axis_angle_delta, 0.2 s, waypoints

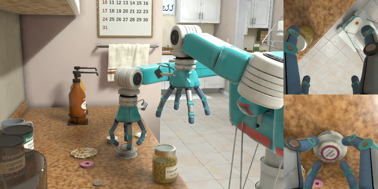R 572 28 42, 1 0 -100, 1 100 0, 58, tips 0 -36 123, 35 0 123, 0 35 123, -35 0 123. L 424 146 169, 0 0 -100, 0 -100 0, 126, tips 0 73 123, 73 0 123, 0 -73 123, -73 0 123. Camera 681 956 395, -16 -97 -20, -99 16 1

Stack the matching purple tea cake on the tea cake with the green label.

right position: 0.1 0.0 -0.5; gripper: 5.4; thumb: 0.0 0.2 0.1; index: -0.1 0.0 0.1; middle: 0.0 -0.1 0.1; ring: 0.1 0.0 0.1
left position: 0.0 0.0 0.0
